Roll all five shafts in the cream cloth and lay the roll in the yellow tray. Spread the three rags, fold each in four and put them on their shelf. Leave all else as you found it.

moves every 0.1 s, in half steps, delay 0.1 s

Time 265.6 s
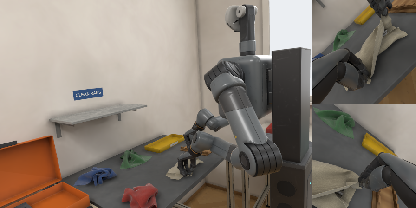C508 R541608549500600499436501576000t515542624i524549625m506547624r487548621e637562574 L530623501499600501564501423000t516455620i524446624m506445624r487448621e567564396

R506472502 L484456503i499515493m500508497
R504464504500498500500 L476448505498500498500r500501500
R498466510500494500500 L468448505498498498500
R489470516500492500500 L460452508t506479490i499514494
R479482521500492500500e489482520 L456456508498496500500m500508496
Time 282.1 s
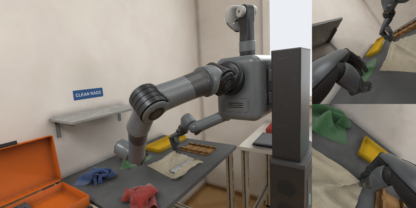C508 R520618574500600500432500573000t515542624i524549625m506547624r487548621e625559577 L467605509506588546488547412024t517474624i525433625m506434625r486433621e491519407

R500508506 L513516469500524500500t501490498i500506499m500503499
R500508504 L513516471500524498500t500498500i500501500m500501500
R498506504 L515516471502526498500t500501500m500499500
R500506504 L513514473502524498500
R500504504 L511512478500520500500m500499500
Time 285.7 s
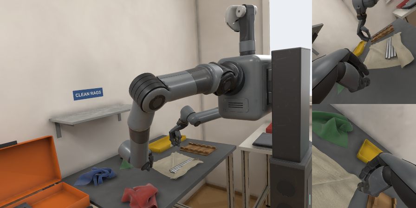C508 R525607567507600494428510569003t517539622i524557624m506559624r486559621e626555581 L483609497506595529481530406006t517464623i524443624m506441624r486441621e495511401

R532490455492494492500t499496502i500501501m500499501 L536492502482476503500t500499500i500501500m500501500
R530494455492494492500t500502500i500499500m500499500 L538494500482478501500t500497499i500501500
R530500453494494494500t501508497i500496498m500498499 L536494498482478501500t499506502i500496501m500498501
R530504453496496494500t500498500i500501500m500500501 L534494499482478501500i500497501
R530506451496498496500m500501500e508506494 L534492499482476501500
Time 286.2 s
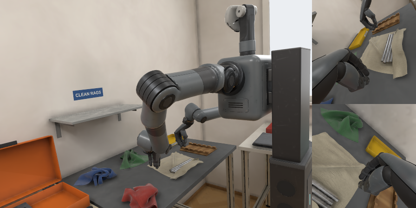C508 R533606556513598489426517565000t517542621i524555623m506558624r486559621e630557579 L492608497501599515500515401003t517462623i524443624m506442624r486441621e502514393

R530506451496496496500m500501501 L534492501482476499500
R530506453494496494500t500497501 L536496502480476497500
R530508453494498494500 L540500504480476497500
R530508453496498496500 L546504504482478497500
R530506451496496496500 L552508502482478495500
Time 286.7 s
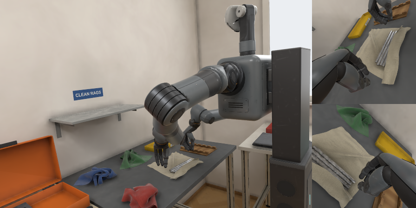C508 R541607543518597485425523562007t517535623i525558624m506559625r486559621e633559577 L503607497501600497523497403007t516465623i525442625m506441625r486441621e505525392

R530506451496496494500 L554510502482476495500
R530508453496496494500 L552510502482478495500
R528512455496496496500e504510490 L554510504482478493500
R528516457496498496500e504508490 L554512504482478491500
R519524469 L552520502482478491500
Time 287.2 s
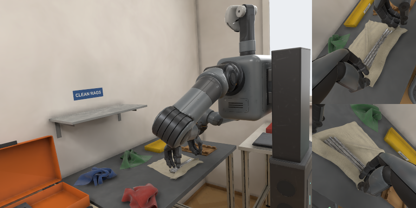C508 R549610530523596483424528558007t517535623i525558624m506559625r486559621e634563573 L518610497509598482542480412007t516465623i525442625m506441625r486441621e509542397

R511532482498498498500 L546530500484482493500
R506528492 L530534501492490496500
R504520498 L512532501498496498500
L502520498
R500504500
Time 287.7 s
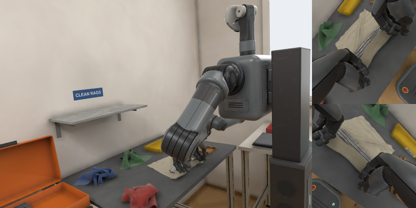C508 R552616526524595482424530557007t517535623i525558624m506559625r486559621e635564572 L526618497516596475551470419007t516465623i525442625m506441625r486441621e513551401

L500502500
hold
R500500502
R496504506 L500504508
R492510510 L497510514
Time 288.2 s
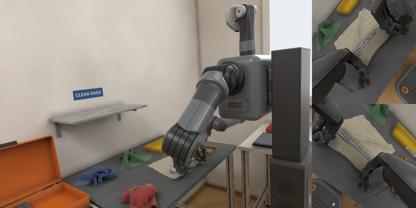C508 R552617527524595482424530557007t517535623i525558624m506559625r486559621e635564572 L526619498516596475551471419007t516465623i525442625m506441625r486441621e513552401

R487508515 L491508518
R483502517 L487502519
R483498519 L483500519
R483498517 L483500517
R483500517 L483500517
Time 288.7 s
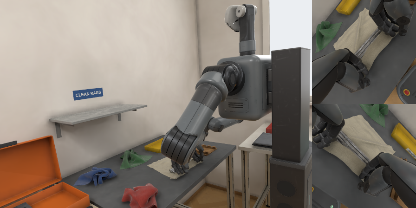C508 R548618531524595482424530557007t517535623i525558624m506559625r486559621e633563573 L523620502516596475551470419007t516465623i525442625m506441625r486441621e512554406

R483500517 L483500519
R483500519 L483500519
R483500519 L483500517
R485498517e490492510 L483498517
R485498517 L483500517
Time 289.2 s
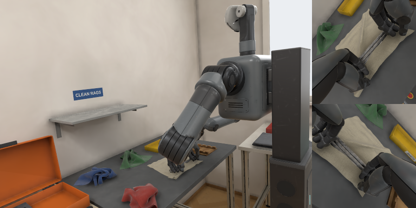C508 R543618536524595482424530557007t517535623i525558624m506559625r486559621e631562574 L519619507516596475551470419007t516465623i525442625m506442624r486441621e510556410

R483500517 L483502519
R485500515 L485502515
R492500510 L492500510i500498500
Li500497500
Li500497501
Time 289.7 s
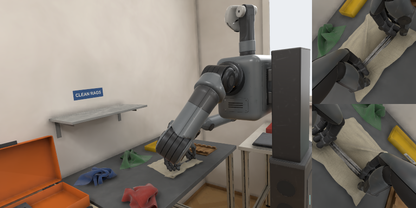C508 R540618539524595482424530557007t517535623i525558624m506559625r486559621e629561575 L515619511516596475551471419007t516465623i524443624m506441625r486441621e508557413

hold
hold
Li500498501
R500498498
R506492494 L502494496
R512486489 L504488492
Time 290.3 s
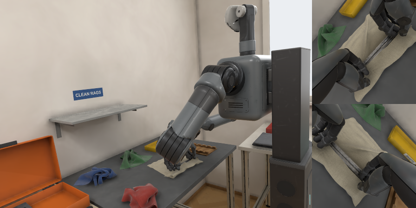C508 R540617539524595482424530557007t517535623i525558624m506559625r486559621e629561575 L515619511516596475551471419007t516465624i525442625m506441625r486441621e508556412

R519488479 L511490486
R525498471 L517498483i500501499e501492486
R521510477 L513508487
R510518488 L506514494
R504514496 L502512500
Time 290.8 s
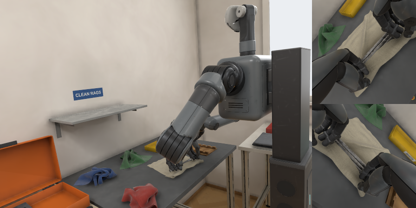C508 R545618533524595482424530557007t517535623i525558624m506559625r486559621e632563573 L518619507516596475551471419008t516465624i525441624m506441625r486441621e509555410

hold
L500502500
Li500499501
Ri500501501
R500502500 L500504500
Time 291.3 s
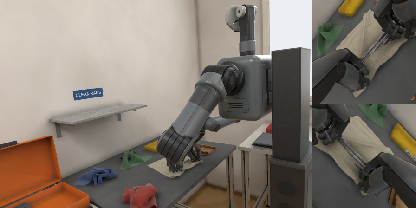C508 R546618533524595482424530557007t517535623i525558624m506559625r486559621e632563573 L518620507516596475551471419007t516465624i524442624m506442624r486441621e509556410

R500506500 Li500498501
R502506498 Lm500498501
Ri500501500 Li500497501
hold
R500504500i500502500 Li500496501m500497501
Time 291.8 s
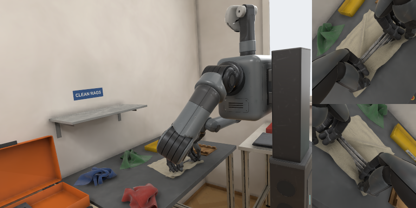C508 R546619533524595482424530557007t517535624i524557624m506559625r486559621e633563573 L518620507516596475551471419006t516465624i524443625m506442624r486441621e509556410

hold
Li500495501
Ri500502501m500501500 Lm500497502
hold
Ri500502501
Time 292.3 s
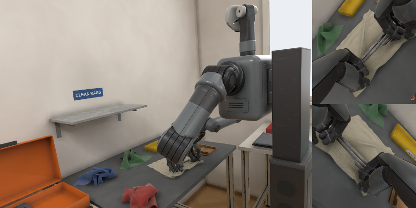C508 R546619533524595482424530558007t517535624i524558624m506558624r486559621e632563573 L518620507516596476551471419007t516465624i524442624m506442624r486441621e509556410

Ri500503501 Li500495501
L498506500
R494504508 L494506506
R487504513 L490504512
R485506517i500503501 L485506513
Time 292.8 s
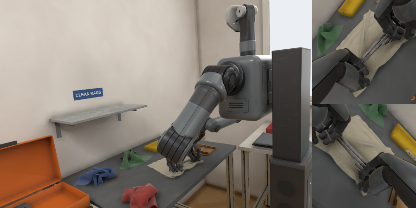C508 R545619534524595482424530557007t517535624i524558624m506557624r486559621e632563573 L517619509516596476551471419007t516465624i524442624m506442625r486441621e509556411

R483506519 L485508513m500497501
R483506519i500504501 L485508513
R483508519m500504502 L485508513
R483510519i501506502 L485508513
R483510521i501508502m500505502 L485508515i500495502m500496502
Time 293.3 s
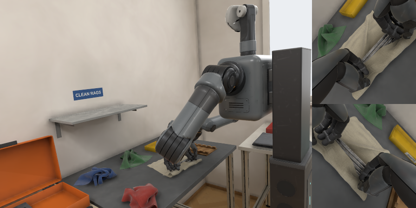C508 R541619538524596482424530557004t517535624i524555623m506556623r486559621e629562574 L514619512516596476551471419007t516465624i525442624m506442624r486441621e507557414

R485510521i501510503 L485508515
R485510521i501512503m500505502 L485510513m500496502
R485510519i501511503m500505503 L485510513
R485510519m500506503 L485510513
R483510521i501511503 L483510513i501493502m500496501
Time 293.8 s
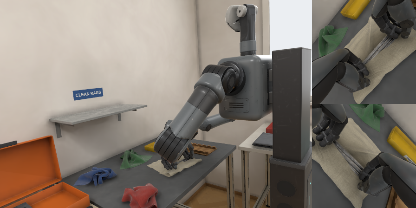C508 R536619543524596482423529557006t517535624i524556623m506558624r486559621e627561575 L511619516516596476551471419007t516465624i524443624m506442625r486441621e506557418

R485512521i501512503 L485508513
R491512514i501508502m500505502 L490506510
hold
Li500498500
Li500499500
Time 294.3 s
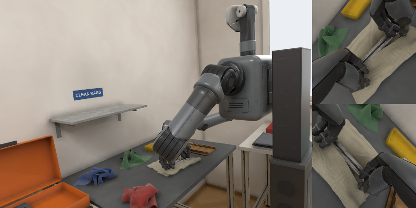C508 R534619546523596482423529557007t517535624i525558624m506558624r486559621e626561576 L509620518516596476551471419010t516465624i525438626m506440625r486441621e506558420

Ri501509503m500506503 Li500500499
Li500501500
Li500502500m500498501
Li500503499
Li500502499
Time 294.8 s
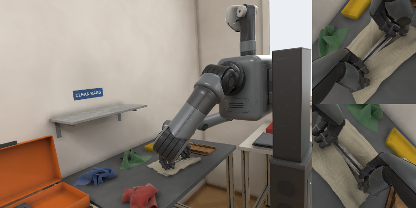C508 R534619546523596482423529557007t517535624i525558625m506558625r486559621e626561576 L509620518516596476551471419009t516465624i525439625m506441625r486441621e506558420

Rm500506502 Lm500498501
hold
Lm500498501
Ri501509501
hold
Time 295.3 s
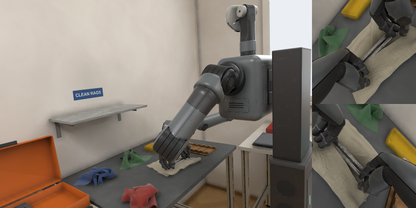C508 R534619546523596483423529557007t517535624i525559625m506559625r486559621e626561576 L509620518516596476551471419008t516465624i525441624m506441625r486441621e506558420

R502510502 L496492500m500498501
R502504500 L496474500
R502496500 L490464496504508502500m500501500
R500490502i500506502 L481464485510516506500
R500482504i500503501m500501501 L475472479514522509500m500502499
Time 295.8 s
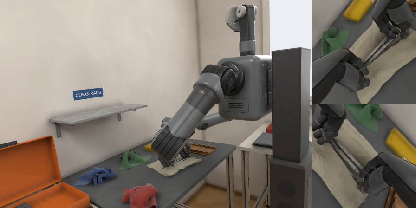C508 R534618546524595482424530557013t517535624i525564626m506563626r486559621e626560576 L507614517513596477548473416008t516465624i525441624m506440625r486441621e504554416

R498472504t500499500m500498498r500502500 L473480477516524507500m500500499
R495470512500496500500t500494500i500501499m500502498r499507500 L473486477516526507500t500506500i501494500m500494499r499494500
R495474522500490500500i500499498m500502498 L473486477516526507500m500494500
R497480526498488500500i500499499 L473486479518524505500
R495484528500488500500r500501500 L473488479518524503500
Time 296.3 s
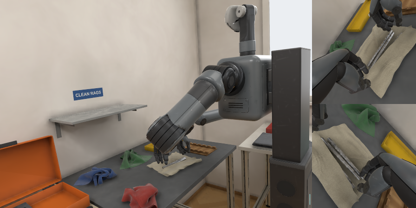C508 R533611550525595483421530553019t517529624i525565625m506565624r486565621e626557579 L498609511502600491526491404019t516471624i525435624m506436624r486435621e503541403

R495486528500488500500 L475488477518526503500
R495486528500486500500 L473488477518526503500
R495488528500486500500 L473490477516524501500
R495488528500488500500 L471492481516524501500
R497490528500488500500 L473496485518524499500
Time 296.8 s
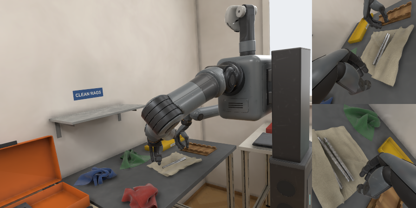C508 R532607557527595486415530543020t517529623i525565625m506565624r486565621e627553583 L492606506500600506504506400019t516471624i525435624m506435624r486435621e500523397

R497492528500488502500 L475504487518524497500
R497494522500490502500e505482512 L473508487514520499500
R499496516500492500500 L472508489510512500500
R499498512500494500500 L484506495508510498500
R500498510500496502500 L490506496506510498500e494502510
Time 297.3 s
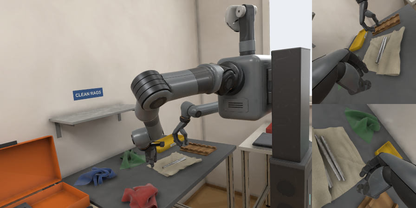C508 R531606563528595489411530535020t517529623i525565625m506565624r486565621e628549585 L484607503503598519487519403020t516471624i525435624m506435624r486435621e494510402

R499498512500496502500 L492504496508510498500e500514502
R501498514500494502500 L486506495510514496500
R501500518502490502500 L476508493514520495500
R501502520502488502500 L470510491518524495500
R501504520500490502500 L468510491520524495500
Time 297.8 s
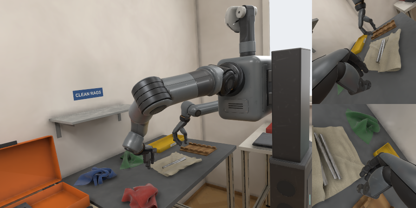C508 R531605567526596492408528529020t517529623i525565625m506565624r486565621e629548587 L480608502509595529474530408020t516471624i525435624m506435624r486435621e496521401

R501502516500492504500 L468510493518524493500
R501502512500494502500 L468512493516524493500
R502502510500494502500 L474510495514520493500
R500502508 L482508495510514494500
R502500504 L490506496506508498500
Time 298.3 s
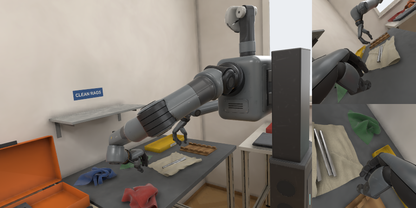C508 R531606571525597494406526522020t517529623i525565625m506565624r486565621e631546588 L472611500522589541459546421020t516471624i525435624m506435624r486435621e497535406

R502500502
hold
R500500500
Ri500498500r500499500
R494500494502502502500t500504500i500495500m500496500r500495500
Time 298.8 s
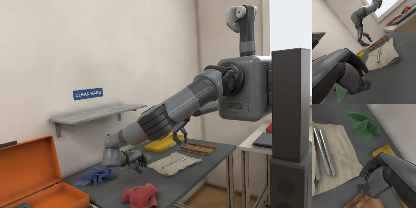C508 R531606572525597493406526523020t517529623i525565625m506565624r486565621e631546588 L472611500523588542457548423020t516471624i525435624m506435624r486435621e497536407

R489502486502508504500
R481504475502514504500t500501500i500498499m500501500
R471506467502518506500t501506499i500495499m500499500
R466508463504522508500t500501500i500499500m500498500
R466508463504524508500t500504499i500498500m500498500
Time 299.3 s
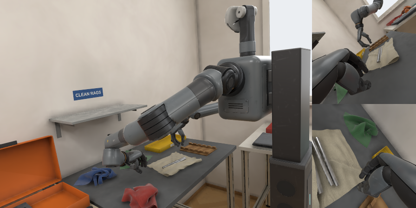C508 R525607565519598492409520536009t517535623i525558624m506562624r486560621e626552584 L472611500523588542457548423020t516471624i525435624m506435624r486435621e497536407

R466506461504524508500t501510497i500495498m500497499e465524474
R466506461506522508500t500499500i500501500m500499500
R466506461506522508500i500503501
R468510461506524506500t499494502
R466514459506524506500
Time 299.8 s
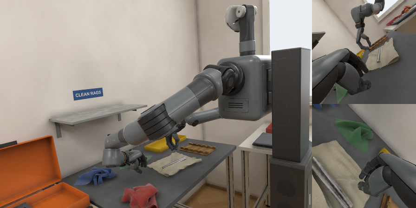C508 R514610553510599493420512558009t517534623i525560625m506560624r486560621e616559575 L472611500523588542457548423020t516471624i525435624m506435624r486435621e497535407

R466518457506522506500
R470528459506522506500
R472536459504522506500
R479538469504516504500
R493536486e487504483
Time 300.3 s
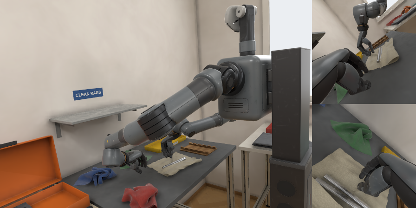C508 R507618543504600496431506572010t517534624i525560625m506560624r486560621e606566564 L472611500523588542457548423020t516471624i525435624m506435624r486435621e497535407

R500524498
hold
R500502500
hold
hold
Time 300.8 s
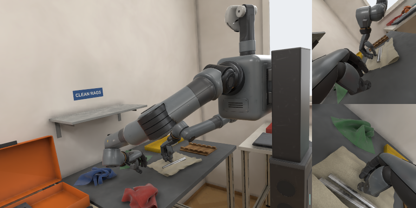C508 R507620543504600496431505572010t517534624i525560625m506560624r486560621e606565563 L472611500523588542457548423020t516471624i525435624m506435624r486435621e497535407

R500502500
R502510500
R502512500
R500508500
R502508498
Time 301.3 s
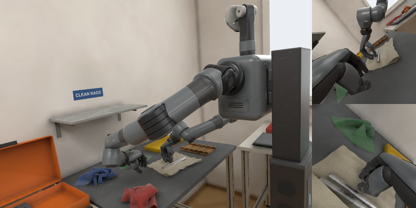C508 R507622543504600497431505572010t517534624i525559624m506560624r486560621e606566563 L472611500523588542457548423020t516471624i525435624m506435624r486435621e497535407

hold
Ri500502500
R502506500
hold
Ri500502501
hold
Ri500503501
Rt500499500i500504501m500501500r500501500
R502506498t500498500i501506501m500503500r500502500
R504506496t500499500i500505501m500501500r500501500
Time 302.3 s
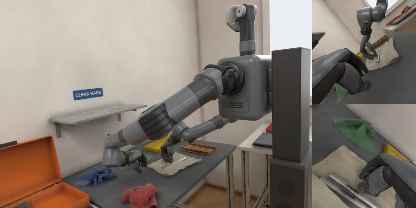C508 R507622543504600497431505572012t517532624i525560624m506562624r486562621e606566563 L472611500523588542457548423020t516471624i525435624m506435624r486435621e497535407

R504506496t500496500i501509501m500504500r500504500
R506506496t500499500i501507501m500501500r500501500
R506506494t500494500i501511501m500505500r500505500
R504506496500502500500t500497500i501508501m500501500r500501500
R504506496t500491500i501511501m500506500r499506500
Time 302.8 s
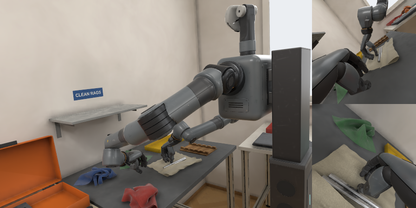C508 R508622542503600497431504573022t517528623i525568624m506566624r486566621e607566562 L472611500523588542457548423020t516471624i525435624m506435624r486435621e497535407

R506506496t500495500i501507501m500502500r500502500
R506506496t500490500i501511501m500506501r499506500
R506506496t500494500i501507501m500501500r500501500
R506508496t500489500i501511500m500506500r499506500
R506508496t500493500i501506500m500502500r500502500
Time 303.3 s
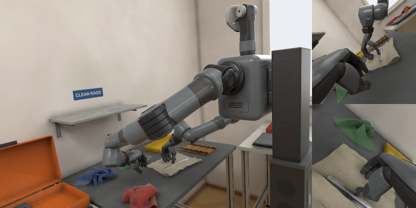C508 R509621541503600497431504573037t517520623i526576625m506571625r485571621e607567562 L472611500523588542457548423020t516471624i525435624m506435624r486435621e497535407

R506506496500498498500t500489500i501510500m500507500r499506500
R506506496t500493500i501506500m500503500r500503500
R506506496500500500500t500489500i501508500m500506500r499506500
R506506496t500492500i500505500m500503500r500503500
R506506494t500490499i501507499m500505500r499506500
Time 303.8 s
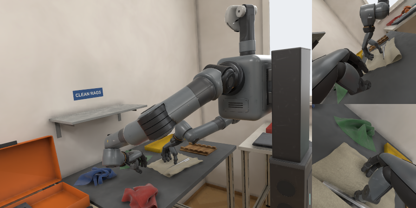C508 R510621540502600497431503572056t517510623i527585625m506579625r485579621e608567562 L472611500523588542457548423020t516471624i525435624m506435624r486435621e497535407

R506506494i500505499m500505500
Rt500495500i500502500m500504500
Ri500496500m500504500
Rt500500501i499493501
Rt500502501i499493501
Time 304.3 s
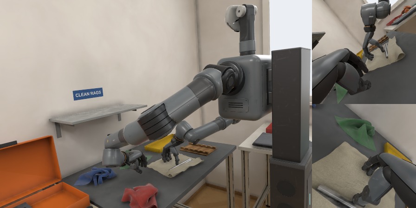C508 R510622539502600497431503572064t517504623i527586624m506583624r484583621e609568562 L472611500523588542457548423020t516471624i525435624m506435624r486435621e497535407

Rt500503500i499494500m500502501
R502506500500500498500t500505500m500500501
Rt500505500i500495500m500499500
Rm500498500
hold
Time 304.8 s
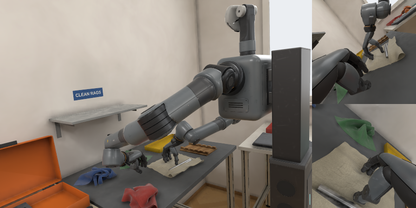C508 R510622539502600498431503572055t517510624i527581625m506583624r484583621e609567562 L472611500523588542457548423020t516471624i525435624m506435624r486435621e497535407

Ri500499500m500499501
hold
R502498500 Lt500505500i500496500m500495500r500496500
R502482500i500501500 L504500500t500510500i501490500m500490500r499490500
R502462500500498500500 L506500500500502500500m500491500
R508448500502492502500i500502500 L508500500
R516450501502486502500m500500499 L510500500500504500500
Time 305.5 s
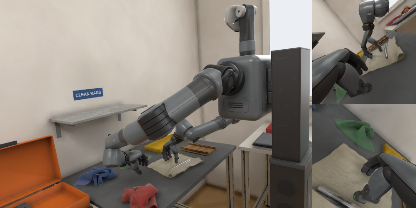C508 R511616539502600498430503571055t517511624i527581625m506583625r484583621e610567564 L473611500523588541457548423038t516480624i526426624m506426625r485426621e497535407

R522470501504480504500 L512500499
R526490503504476506500e535488531 L514500499500504500500
R528498501504476506500e537486534 L516502499498504500500
R526498501504476506500t500504500i500495500m500496500r500496500 L518502501498506500500
R526498501504476506500t500505500m500495500r500495500 L518502499500506500500
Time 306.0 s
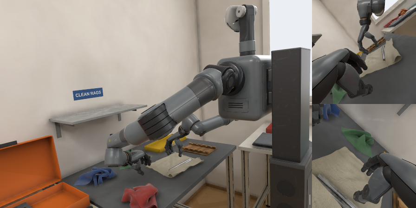C508 R517610539497600502417497556055t517511624i527582625m506582624r484583621e619563572 L476612500525588540454547425039t516481623i526425624m506425625r485425621e497535406

R528498503504476506500t500505500i500495500m500495500r500495500 L520500499500506500500
R528498503504476506500t500504500i500497500m500496500r500496500 L522500499500506500500
R528498501502476506500t500501500i500499500m500500501r500497500 L522502499500506500500
R528500501502476506500t500509499i500495500m500498500 L524502499500506500500
R526498503502476506500t500502500i500499500 L524502499498508500500e498492500
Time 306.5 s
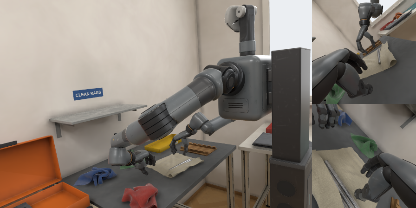C508 R525610540490599504406489533041t517518624i526575625m506577625r485576621e630559578 L483612499527588538449547428039t516481623i526425624m506425625r485425621e498535405

R526498503502476506500t500506499i500496499m500497499 L524502499498508500500e496492502
R528498503502474508500t500498500i500501500m500499500 L522502499500508500500
R528498503500474508500 L524502497500508500500
R528498503500476508500 L526500499500506500500
R526498503500476508500i500501500m500501500 L526502499500506500500
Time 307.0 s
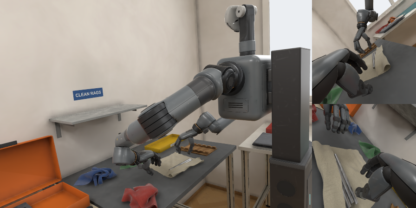C508 R532609540482598502402482510039t517519623i526574625m506574624r485576621e642551583 L489613499530589536444546431039t516481623i526425624m506425625r485425621e497534405

R526500503500476506500 L524502499500508500500
R528498503500476506500 L524502499500508500500
R528498503500476508500e529464513 L524504499498506500500
R528498503498476508500e528466511 L524504499498506502500
R526498505498476508500 L522504501500508502500
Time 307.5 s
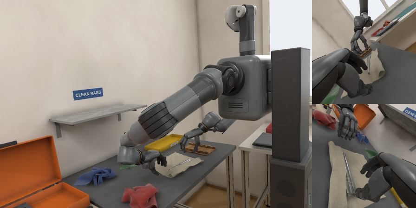C508 R539608541475597498404475489040t517519623i526575625m506575624r485576621e651542586 L496614498532589533440546434039t516481623i526425624m506425625r485425621e498534405

R526498505498476508500 L522506501500508500500
R528500503498476506500 L520508501500506500500
R526498503498476506500 L516508501500504500500
R526498505498476508500 L514510501498504500500
R526498505496476508500 L512510501498504502500
